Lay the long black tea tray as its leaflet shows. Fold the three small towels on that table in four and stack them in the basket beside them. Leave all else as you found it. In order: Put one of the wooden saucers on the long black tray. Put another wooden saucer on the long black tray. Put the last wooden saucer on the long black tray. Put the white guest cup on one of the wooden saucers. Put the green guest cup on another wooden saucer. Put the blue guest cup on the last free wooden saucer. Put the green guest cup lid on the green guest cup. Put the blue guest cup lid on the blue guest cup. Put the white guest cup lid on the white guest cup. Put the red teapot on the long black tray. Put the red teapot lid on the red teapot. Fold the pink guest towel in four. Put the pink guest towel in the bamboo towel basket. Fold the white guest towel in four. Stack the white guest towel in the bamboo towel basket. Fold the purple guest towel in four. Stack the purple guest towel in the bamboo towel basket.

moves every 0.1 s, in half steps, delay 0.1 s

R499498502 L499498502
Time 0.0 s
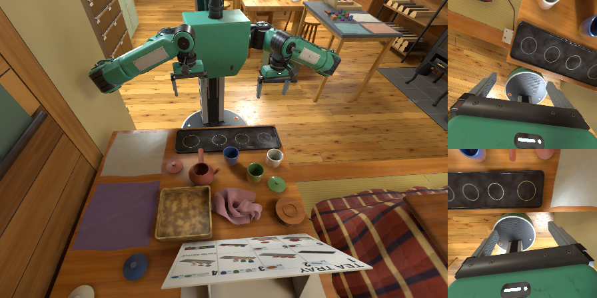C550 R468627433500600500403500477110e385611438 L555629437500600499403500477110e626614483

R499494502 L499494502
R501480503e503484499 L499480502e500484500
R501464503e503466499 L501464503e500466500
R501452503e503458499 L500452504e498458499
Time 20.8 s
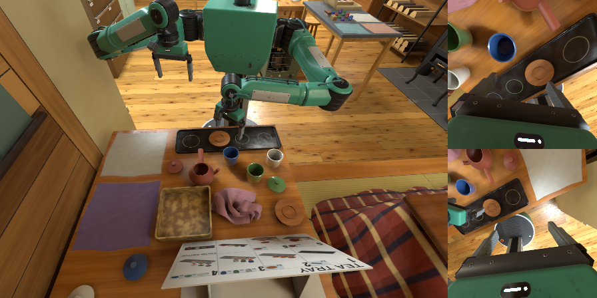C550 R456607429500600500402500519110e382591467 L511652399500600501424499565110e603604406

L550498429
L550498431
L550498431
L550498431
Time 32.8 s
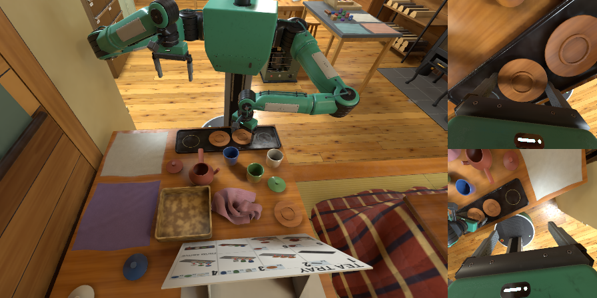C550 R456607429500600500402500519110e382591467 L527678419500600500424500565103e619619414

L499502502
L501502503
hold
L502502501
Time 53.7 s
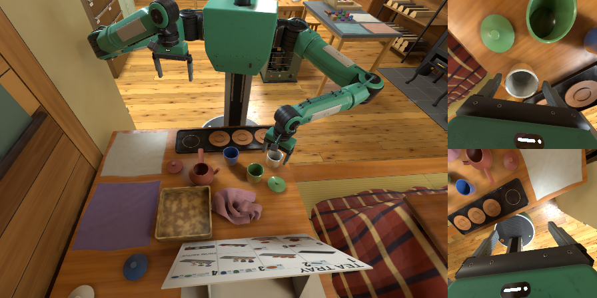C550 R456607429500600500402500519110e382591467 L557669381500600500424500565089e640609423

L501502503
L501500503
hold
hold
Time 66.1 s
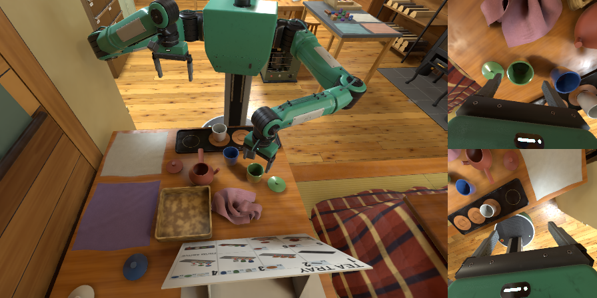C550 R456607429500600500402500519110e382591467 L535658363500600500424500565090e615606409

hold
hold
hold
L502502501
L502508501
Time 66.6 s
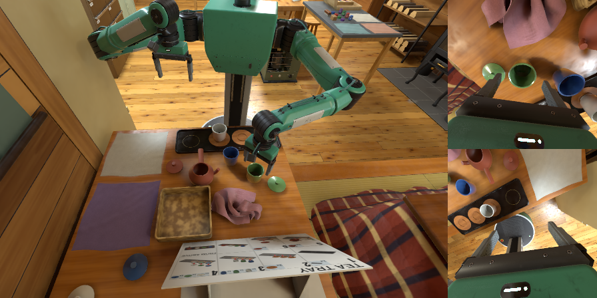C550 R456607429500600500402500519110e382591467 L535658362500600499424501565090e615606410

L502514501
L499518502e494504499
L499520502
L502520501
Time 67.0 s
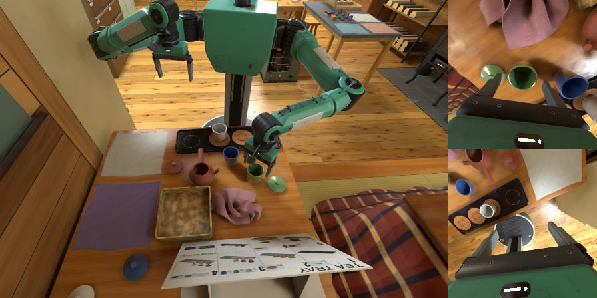C550 R456607429500600500402500519110e382591467 L535662362500600499424501565090e615607410

L502522501
L502520501
L502518501502500501500
L499516502
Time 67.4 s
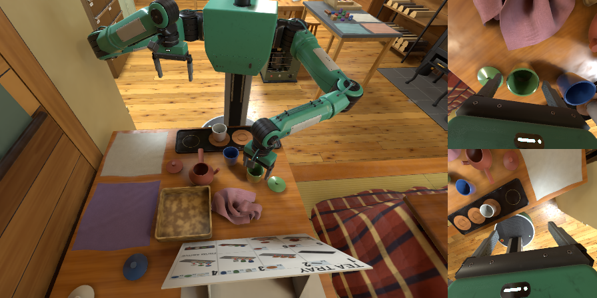C550 R456607429500600500402500519110e382591467 L535667362500600500424500565090e615609410

L499512502
L501508503
hold
hold
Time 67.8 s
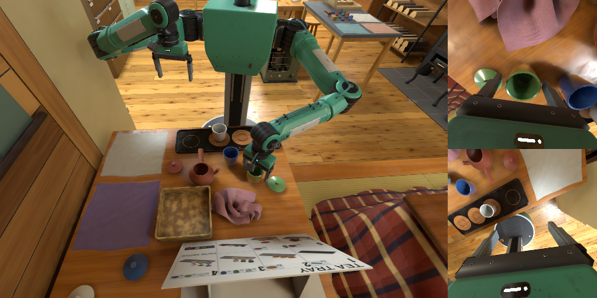C550 R456607429500600500402500519110e382591467 L535670362500600500424500565090e614611410

L500498500
hold
L499498502500500500497
L501498503
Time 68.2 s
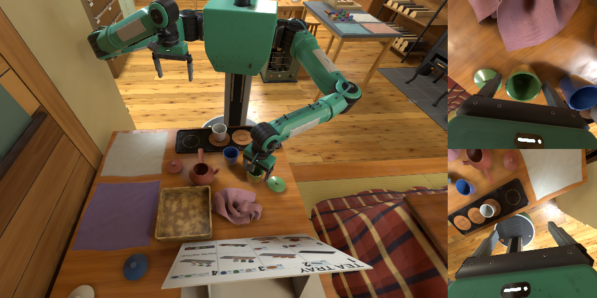C550 R456607429500600500402500519110e382591467 L535670362500600500424500565090e614611410

L501498503500500500497
hold
L502498501500500500497
hold
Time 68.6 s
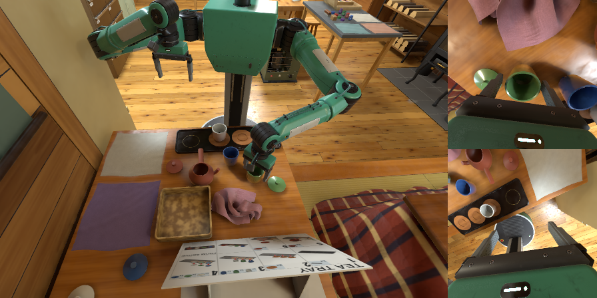C550 R456607429500600500402500519110e382591467 L535670362500600501424500565081e614611410

L501498503500500500497
hold
L499498502498500499497
L500498500
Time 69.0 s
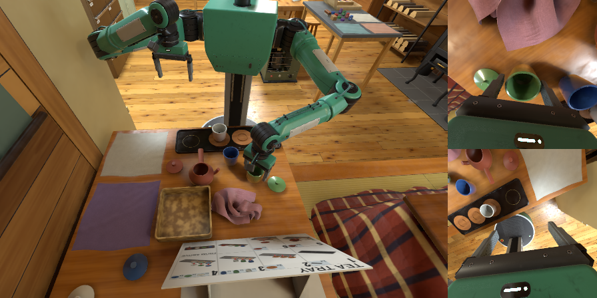C550 R456607429500600500402500519110e382591467 L535670362500600501424500565075e614611410

L502498501500500500497
hold
L501498503499500502497
hold
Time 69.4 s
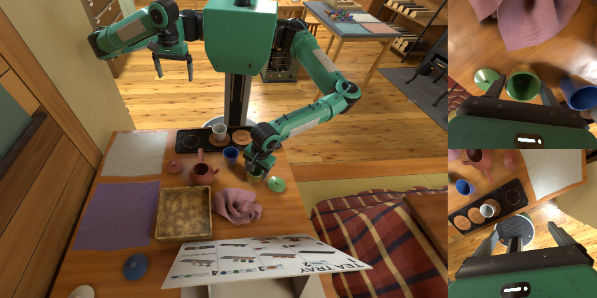C550 R456607429500600500402500519110e382591467 L535670362500600500424500565069e614611410

L501498503500500500497
hold
L500498500500500500497
hold
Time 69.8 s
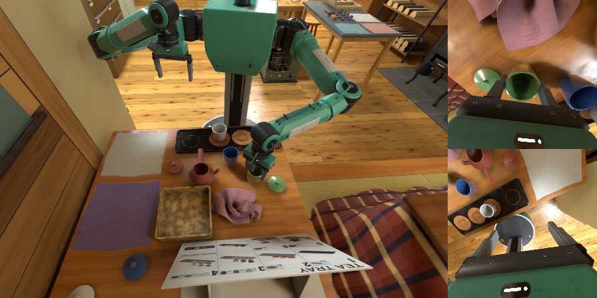C550 R456607429500600500402500519110e382591467 L535670362500600500424500565066e614611410

L499498502500500500497
L501498503500500500497
L501498503500500500497
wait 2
L502490501500502500497
L502482501
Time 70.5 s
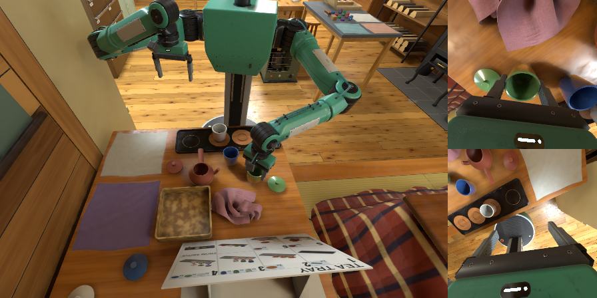C550 R456607429500600500402500519110e382591467 L535669362500600500425500566066e614611410

L499468502
L499458502
L502450501
L502450501e498472495
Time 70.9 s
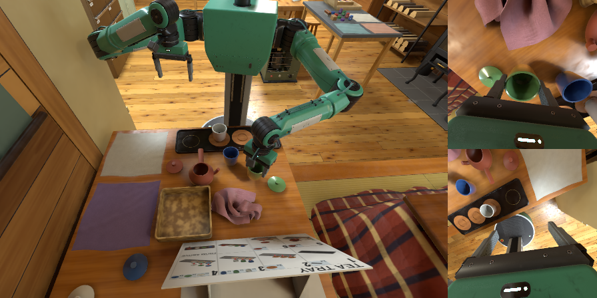C550 R456607429500600500402500519110e382591467 L535661362500600500425500566066e615607410

L500450504
L500450509
L499452515
L498456526
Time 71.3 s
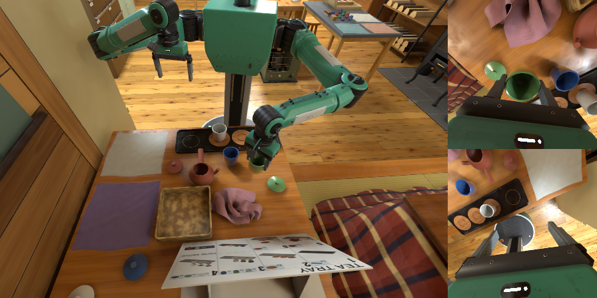C550 R456607429500600500402500519110e382591467 L535651363500600500425500566066e615602409

L494462544
L492468561
L492480572
L492490576
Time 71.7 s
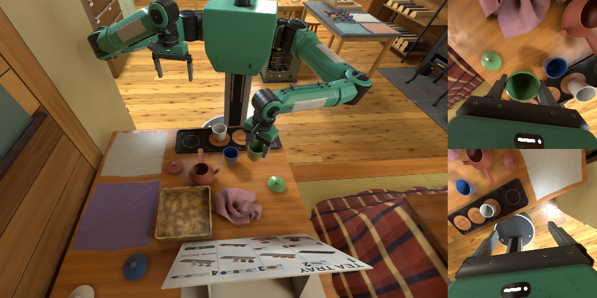C550 R456607429500600500402500519110e382591467 L533645375500600500425500566066e618600410

L491496578e512498503
L489498577
L489498577
L490496580
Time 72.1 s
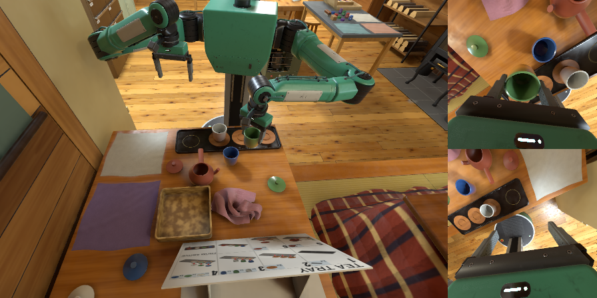C550 R456607429500600500402500519110e382591466 L531645392500600500425500566066e620600411

L490498580
L491500578
L490506575
L490512571
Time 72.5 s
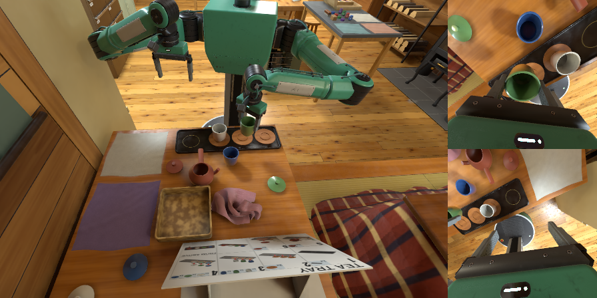C550 R456607429500600500402500519110e382591466 L528645409500600500425500566066e620602411

L493520555
L495528538
L497536523
L500538513
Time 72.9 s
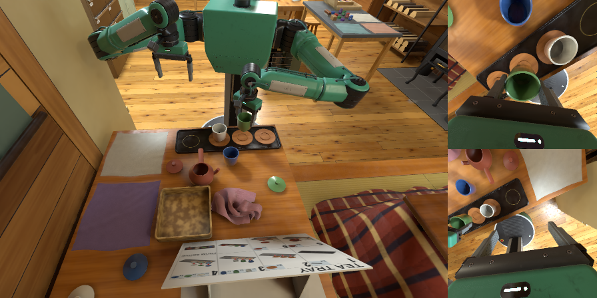C550 R456607429500600500402500519110e382591466 L527652417500600500425500566066e618606411

L501536507e503514504
L501530507
L502520505
L501512503
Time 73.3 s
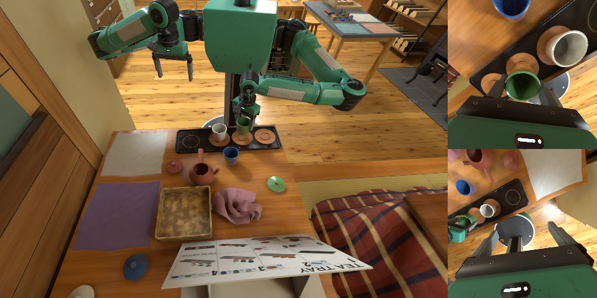C550 R456607429500600500402500519110e382591467 L527659419500600500425500566066e618609411

L499504502
L501500503
hold
hold
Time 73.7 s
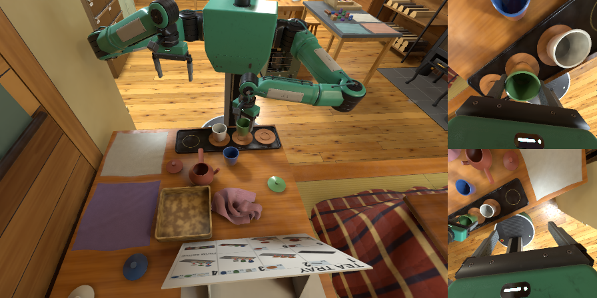C550 R456607429500600500402500519110e382591467 L527660419500600500425500566066e618610411

hold
L499502502
L501506503
L501508503
L502506501
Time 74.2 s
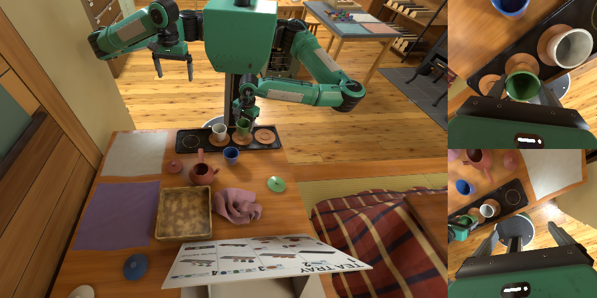C550 R456607429500600500402500519110e382591467 L527661419500600500425500566066e618610412

L501508503
L503508504
L503508504
L503508504
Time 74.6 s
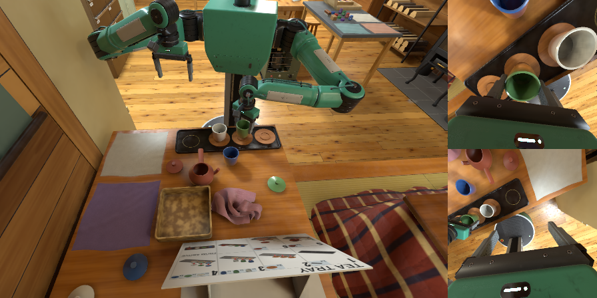C550 R456607429500600500402500519110e382591467 L527663419500600500425500566066e619612412

L501508503
L502506501
hold
L501502503
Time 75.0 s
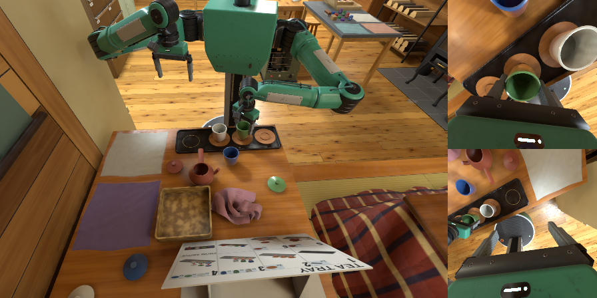C550 R456607429500600500402500519110e382591467 L527665419500600500425500566066e619612412

hold
L501500503
L502500501
L502502501
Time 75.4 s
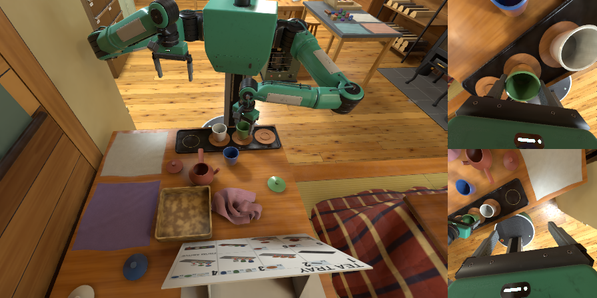C550 R456607429500600500402500519110e382591467 L527666419500600500425500566066e619613412

L499502502
L499500502
L501500503
L502502501
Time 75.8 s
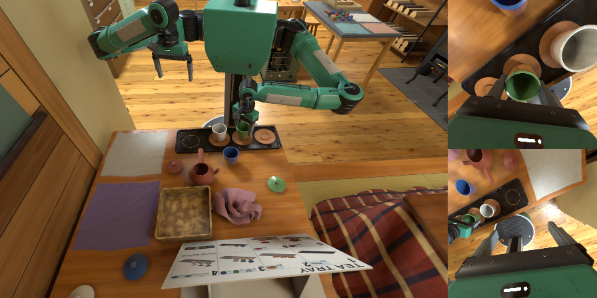C550 R456607429500600500402500519110e382591467 L527666419500600500425500566066e619613412

hold
L502498501
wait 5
L499498502500500500524
hold
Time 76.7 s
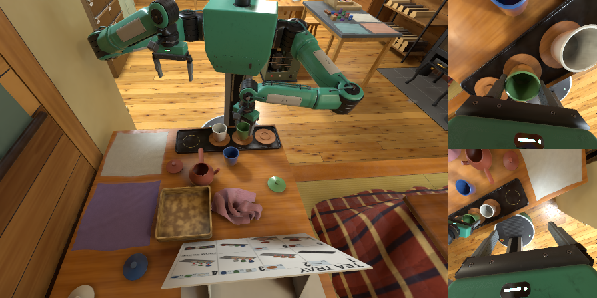C550 R456607429500600500402500519110e382591467 L527666419500600500425500566067e619613412

hold
hold
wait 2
L502492501
L502484501
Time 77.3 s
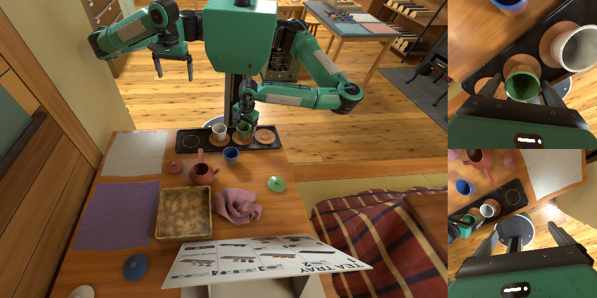C550 R456607429500600500402500519110e382591467 L527666419500600500425500566090e619613412

L502474501
L501464503
L502456501
L502454501
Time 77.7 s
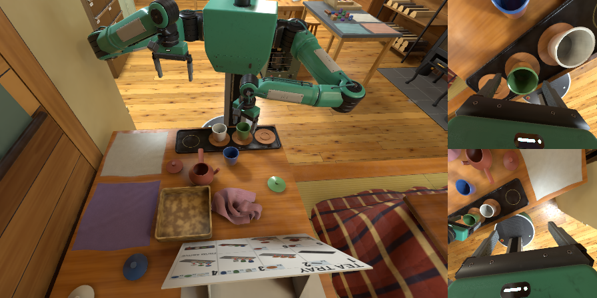C550 R456607429500600500402500519110e382591467 L527659419500600500425500566090e619610411

L499456497
L496456489
L489462472
L480472455500498500500
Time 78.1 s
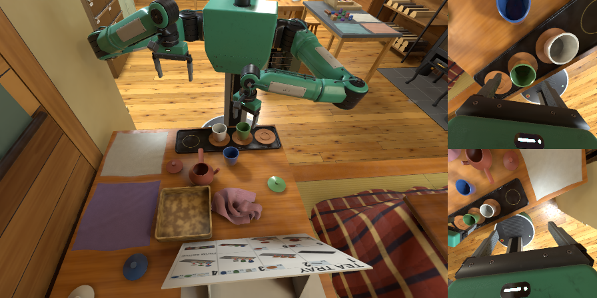C550 R456607429500600500402500519110e382591467 L526650416500600500425500566090e617605410

L474486440
L470500434
L469506431
L469506431497500501500e467496490
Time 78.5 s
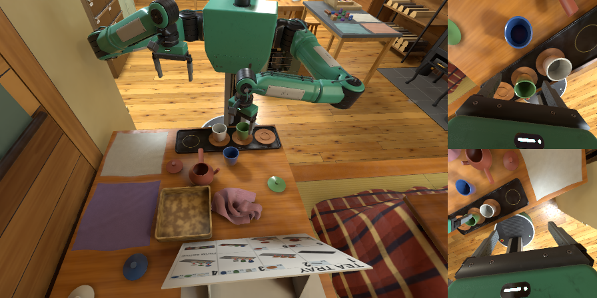C550 R456607429500600500402500519110e382591467 L519649401500600501424500565090e611604408

L469506431e467492490
L470510434
L476518448
L485528466
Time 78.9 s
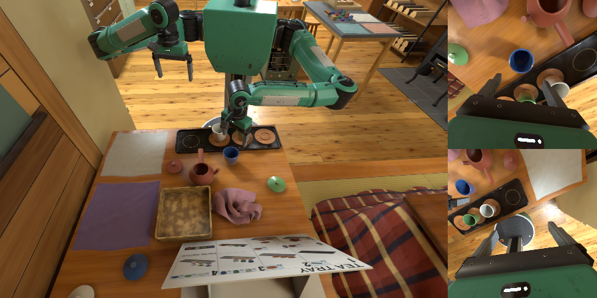C550 R456607429500600500402500519110e382591467 L513651387500600500424500565090e603604406

L492532480
L496530489
L498522495
L499512497
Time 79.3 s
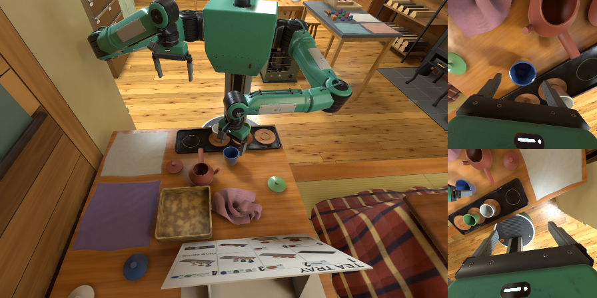C550 R456607429500600500402500519110e382591467 L512658384500600500424500565090e602607406

hold
hold
hold
L502504501
L502510501
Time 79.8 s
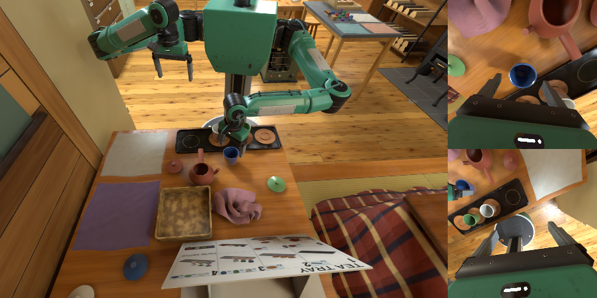C550 R456607429500600500402500519110e382591467 L512659384500600500424500565090e601608406

L501518503
L499522502
L500526500
L500526500
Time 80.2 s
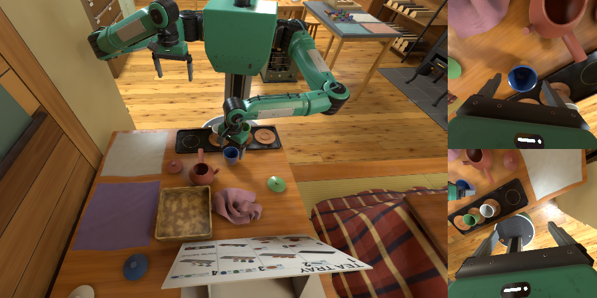C550 R456607429500600500402500519110e382591467 L511664383500600500424500565090e601610407

L501524503
L501522503
L502516501
L500510500
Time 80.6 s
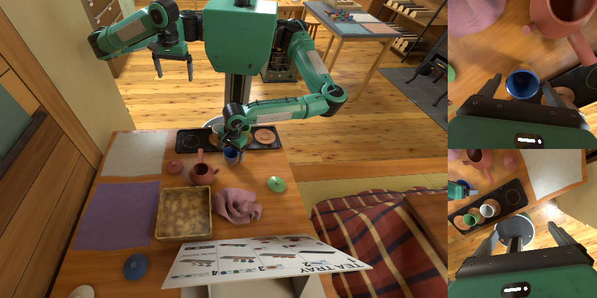C550 R456607429500600500402500519110e382591467 L511669384500600500424500565090e601613407

hold
hold
hold
L502498501500500500497
hold
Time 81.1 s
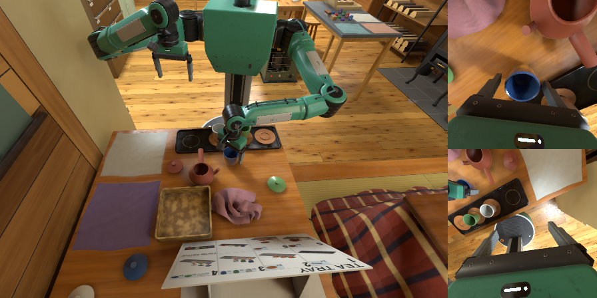C550 R456607429500600500402500519110e382591467 L511670383500600500424500565090e601613407

L501498503500500500497
hold
L501498503500500500497
L502498501
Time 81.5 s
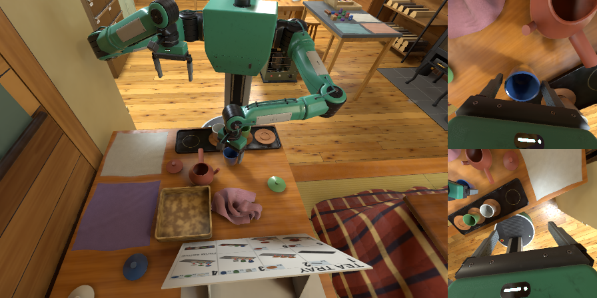C550 R456607429500600500402500519110e382591467 L511670383500600500424500565081e601613407

L502498501500500500497
hold
L502498501500500500497
hold
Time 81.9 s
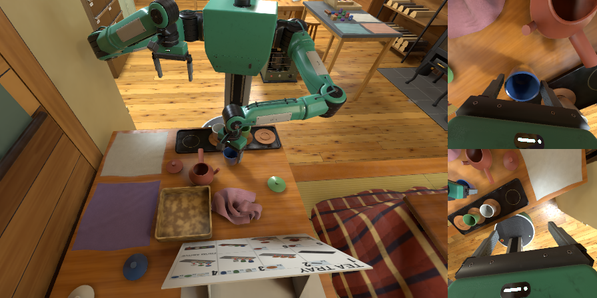C550 R456607429500600500402500519110e382591467 L511670383500600500424500565075e601613407

L501498503500500500497
hold
L502498501499500502497
L502498501
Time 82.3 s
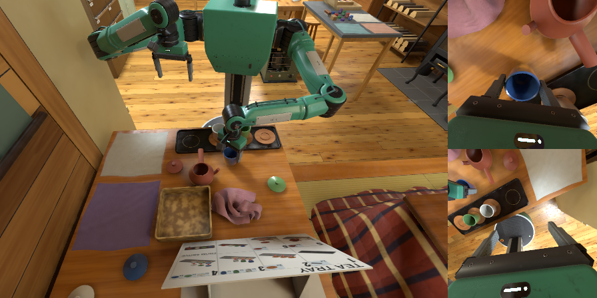C550 R456607429500600500402500519110e382591467 L511670384500600500424500565069e601613407

L502498501500500500497
hold
L501498503500500500497
hold
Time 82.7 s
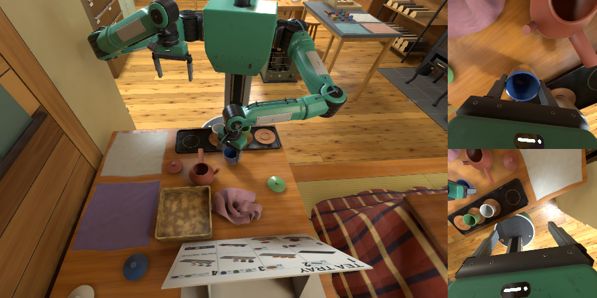C550 R456607429500600500402500519110e382591467 L511670383500600500424500565066e601613407

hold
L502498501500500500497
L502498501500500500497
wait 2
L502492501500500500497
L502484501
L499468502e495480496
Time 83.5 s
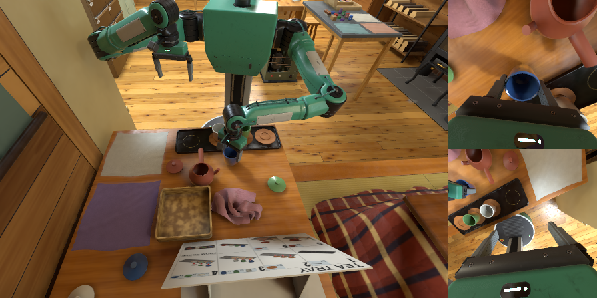C550 R456607429500600500402500519110e382591467 L511668383500600500424500565066e601613407

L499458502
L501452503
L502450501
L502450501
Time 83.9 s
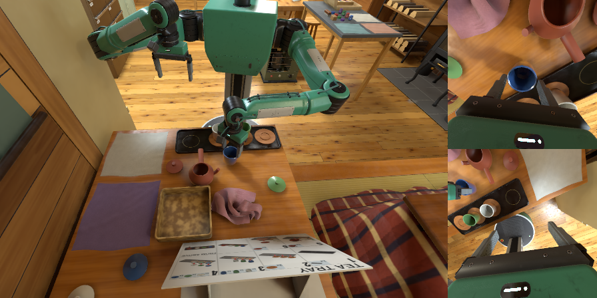C550 R456607429500600500402500519110e382591467 L511659383500600500424500565067e601607406

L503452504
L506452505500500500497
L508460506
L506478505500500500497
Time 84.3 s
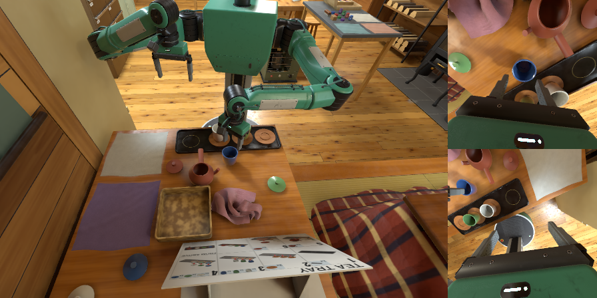C550 R456607429500600500402500519110e382591467 L512649384500600500424500565060e602603406

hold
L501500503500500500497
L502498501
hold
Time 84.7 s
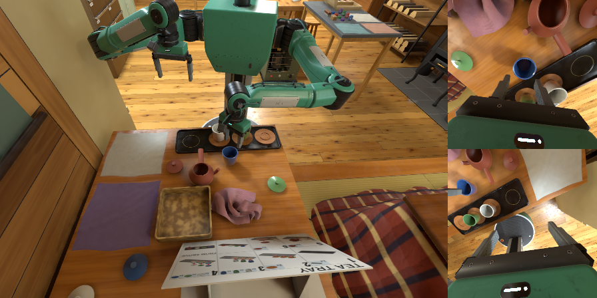C550 R456607429500600500402500519110e382591467 L512648384500600500424500565054e602603406

L501502503
L499508502500500500512
L497514501
L497520501500500500513
L496524503
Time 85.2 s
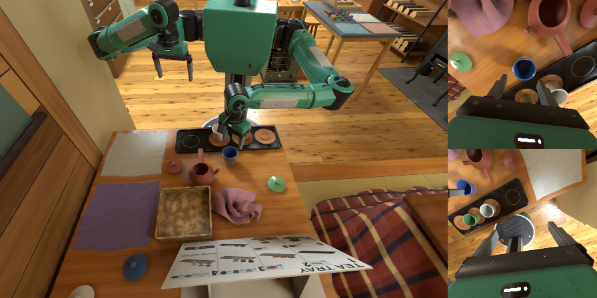C550 R456607429500600500402500519110e382591467 L512651384500600500424500565076e601604406

L495524502500500500511
L495524502
L497524501
L500524500
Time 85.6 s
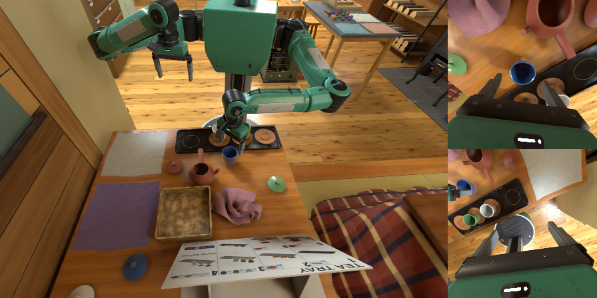C550 R456607429500600500402500519110e382591467 L510657384500600500424500565088e600607406

L499528502
L499530502
L501530503500500500503
L502530501
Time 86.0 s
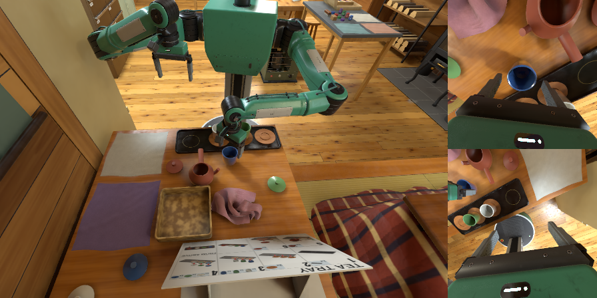C550 R456607429500600500402500519110e382591467 L510663384500600500424500565090e600611407

L502530501
L501530503
L501528503
L502522501
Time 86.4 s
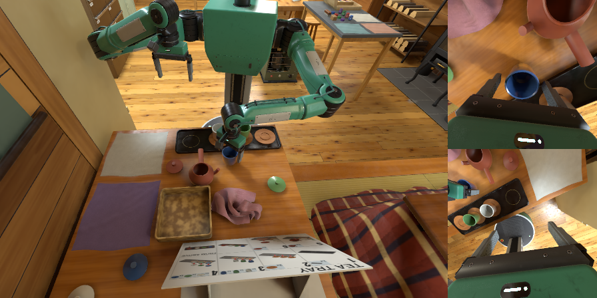C550 R456607429500600500402500519110e382591467 L510670384500600501424500565091e599615407

L502516501e500500500
Le500498500
hold
hold
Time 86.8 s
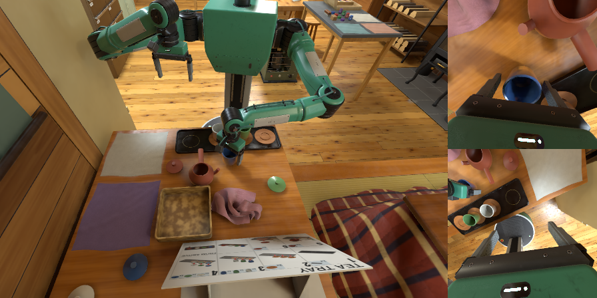C550 R456607429500600500402500519110e382591467 L510673384500600501424500565091e599615408

hold
L501500503499500502493
hold
L502498501498500499493
L502496501498500499493
